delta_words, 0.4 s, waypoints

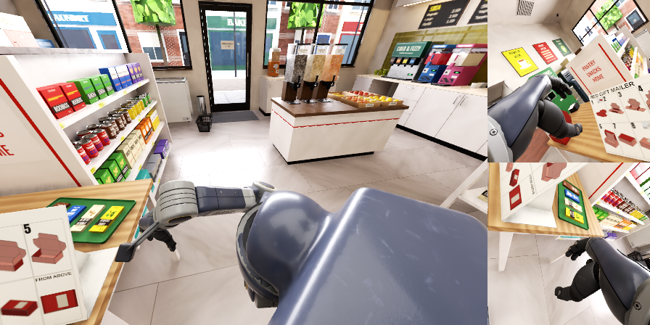R -232 444 257, 0 100 1, -89 -1 46, 65, tips 15 7 124, 23 87 126, 7 87 125, -10 40 66, -22 39 59. L -575 187 -72, -48 71 52, 47 71 -52, 62, tips 15 -8 124, 24 -85 125, 6 -85 125, -10 -41 66, -21 -39 60. Base. Head -62 34. Camera 1370, 0 56 83, 100 0 0

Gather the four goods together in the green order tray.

R left 1 up 1 near 2 tipaway 0 close 1t500500500i500500500m500500500l500500500 L left 1 down 1 near 3 tipaway 0 open 1t500500500i500500500m500500500r500500500l500500500 B506456542 E501500
